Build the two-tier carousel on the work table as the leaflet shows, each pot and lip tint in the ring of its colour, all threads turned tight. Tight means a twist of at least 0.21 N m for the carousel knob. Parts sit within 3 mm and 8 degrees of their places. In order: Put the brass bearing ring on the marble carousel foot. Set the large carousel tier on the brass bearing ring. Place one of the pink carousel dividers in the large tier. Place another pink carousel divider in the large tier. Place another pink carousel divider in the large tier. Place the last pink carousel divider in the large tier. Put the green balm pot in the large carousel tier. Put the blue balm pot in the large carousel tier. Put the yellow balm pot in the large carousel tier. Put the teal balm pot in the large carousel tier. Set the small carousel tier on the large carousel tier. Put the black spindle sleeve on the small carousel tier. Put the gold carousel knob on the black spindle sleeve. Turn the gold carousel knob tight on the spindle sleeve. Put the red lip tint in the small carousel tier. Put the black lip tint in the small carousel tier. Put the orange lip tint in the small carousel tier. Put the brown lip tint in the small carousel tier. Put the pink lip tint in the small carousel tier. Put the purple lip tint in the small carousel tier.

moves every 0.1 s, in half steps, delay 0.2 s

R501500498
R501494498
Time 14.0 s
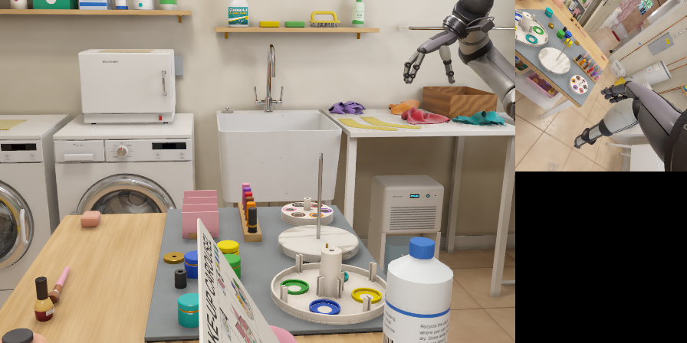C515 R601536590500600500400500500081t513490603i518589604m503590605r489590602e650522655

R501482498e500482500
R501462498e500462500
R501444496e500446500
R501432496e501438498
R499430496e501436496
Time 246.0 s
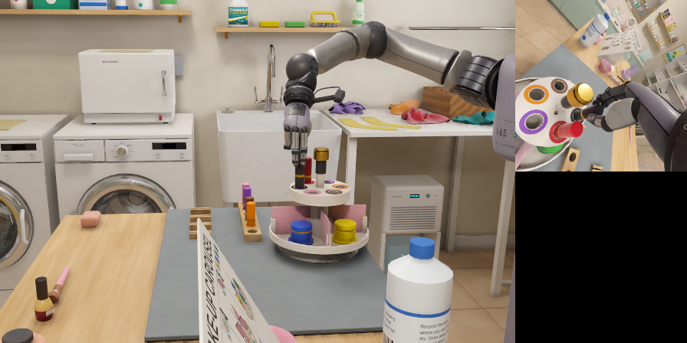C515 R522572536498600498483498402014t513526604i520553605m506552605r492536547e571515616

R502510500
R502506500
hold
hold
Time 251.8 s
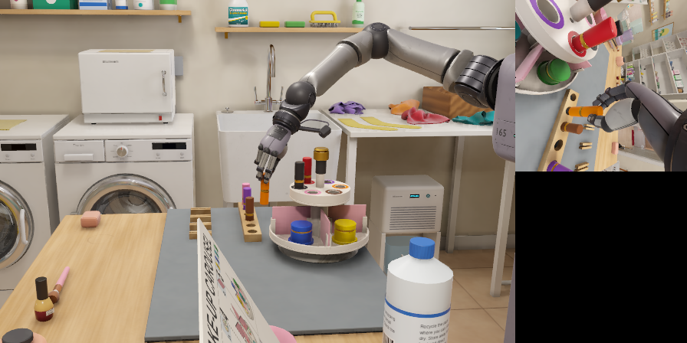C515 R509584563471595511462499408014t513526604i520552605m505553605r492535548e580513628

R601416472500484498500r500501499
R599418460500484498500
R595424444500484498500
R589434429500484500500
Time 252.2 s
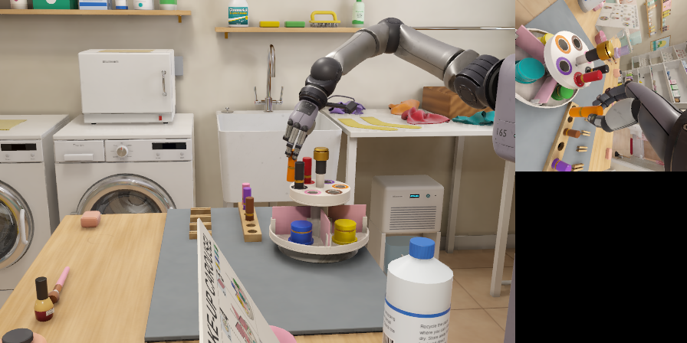C515 R526569560470595508470499405014t513527604i520552605m505553605r492536547e588512636

R581452416500484500500
R570472407500486500500
R553502416500488498500
R539528430500490498500e473468449
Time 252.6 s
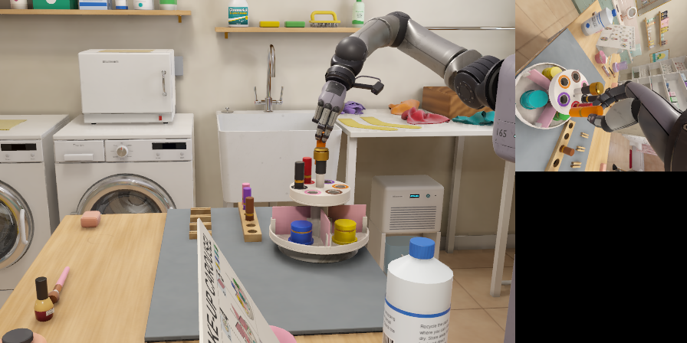C515 R538561549469595506477499403014t513527604i520552605m505553605r492536547e589505633

R522542452
R512546474498496500500
R506534487
hold
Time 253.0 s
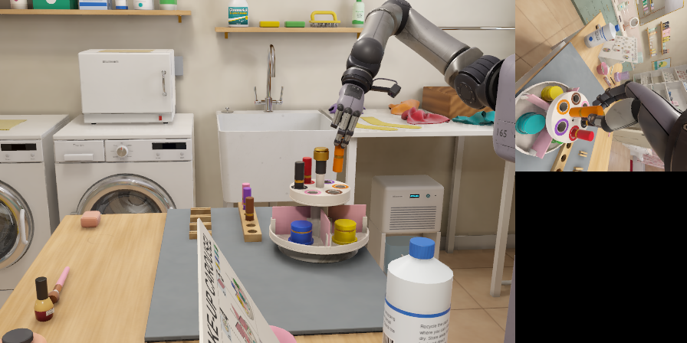C515 R543565539469595505482499402014t513527604i520552605m505553605r492536547e586500625

hold
hold
hold
hold
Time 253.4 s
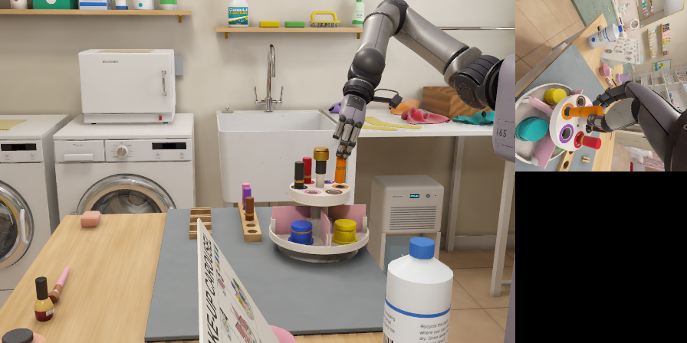C515 R544568538469595504483498402014t513527604i520552605m505553605r492536547e585500624

R500500500500500498500
R500500500499500496500
R500502500497500494500t499510497
R500502500497500492500
R500506500
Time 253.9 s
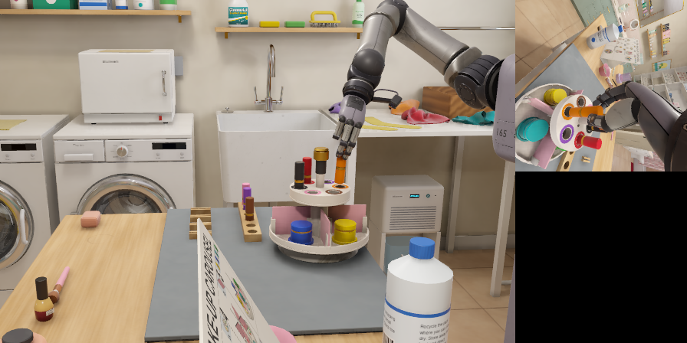C515 R544568538470595503483498402014t513527604i520552605m505553605r492536547e585501625

R502510500
R502512500
R502514498
R502514498
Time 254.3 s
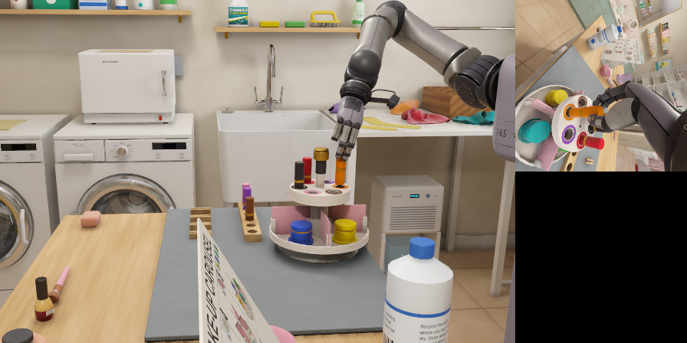C515 R544570538473596502483497402014t512527604i520552605m505553605r492536547e584502625

R502514498
R502514498
R502516498
R502516500
